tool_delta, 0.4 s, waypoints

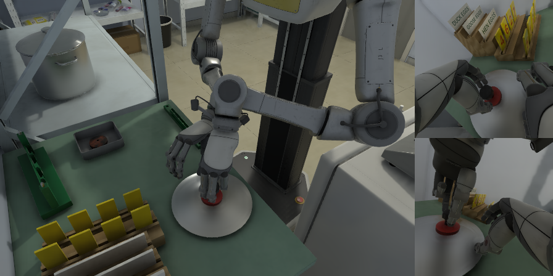R -49 589 529, -16 81 -56, -73 -48 -49, 61, tips 12 13 134, 25 90 136, 6 89 135, -11 90 131. L 11 566 465, 0 100 0, 24 0 97, 47, tips 13 -19 134, 26 -82 135, 7 -82 135, -11 -44 71. Base. Camera 1476, 0 66 75, 100 0 0

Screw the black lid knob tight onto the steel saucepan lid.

R498499504499499500509t499492500r500500500 L500498501500500500491t501495500i500505500m500504500r500500500 B500500500
